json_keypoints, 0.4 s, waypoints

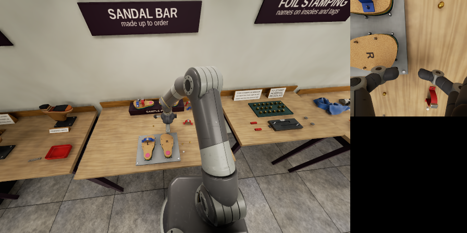R 576 202 919, 1 1 -100, 100 0 1, 37, tips 0 -31 158, 30 125 157, 0 29 160, -30 125 157. Base. Camera 18 155 1701, 65 -1 -76, -1 -100 0
{"arm": {"points": [574.9, 200.7, 1039.2, 547.4, 201.6, 919.0, 604.6, 201.7, 919.5], "thumb": [0.0, -31.4, 157.7], "index": [30.3, 124.6, 157.1], "middle": [0.0, 29.1, 160.4], "ring": [-30.3, 124.5, 157.2]}, "base": [0.0, 0.0, 0.000]}

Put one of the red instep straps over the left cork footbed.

{"arm": {"points": [648.5, 74.3, 1039.3, 620.8, 76.5, 919.2, 677.6, 72.5, 919.5], "thumb": [0.0, -31.3, 158.4], "index": [30.3, 124.5, 157.2], "middle": [0.0, 29.2, 160.3], "ring": [-30.3, 124.3, 157.6]}}
